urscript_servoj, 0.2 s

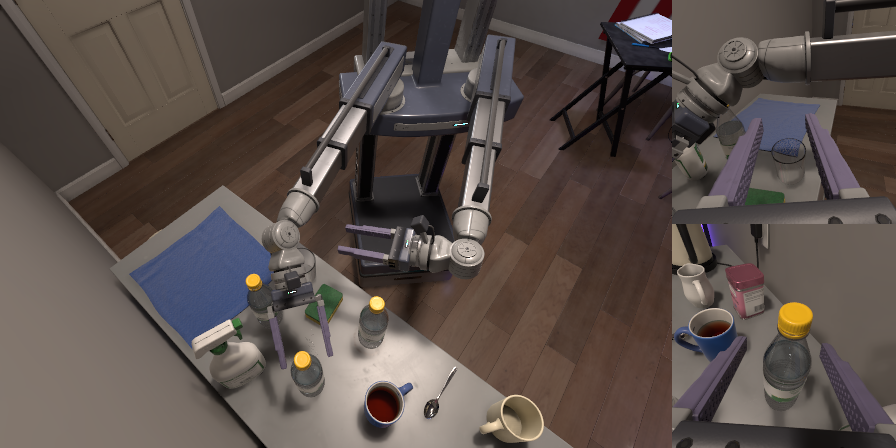R joints 28 133 133 48 -46 122, 844 -448 175, 86 15 -48, 17 -99 0, 80. L joints -24 161 174 80 -89 90, 632 -345 251, -38 -91 -17, -92 39 0, 46. Torso joints 602. Camera 1027 -389 868, -58 3 -81, 8 100 -2
servoj([0.4869, 0.133, 0.133, 0.8325, -0.8034, 2.1336]) # right
rq_move(0) # right
servoj([-0.4173, 0.161, 0.174, 1.4026, -1.5520, 1.5777]) # left
rq_move(109) # left
set_torso([0.602])

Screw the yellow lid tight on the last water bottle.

servoj([0.5293, 0.125, 0.125, 1.0878, -0.8429, 1.9016]) # right
servoj([-0.4368, 0.165, 0.178, 1.3836, -1.5069, 1.5850]) # left
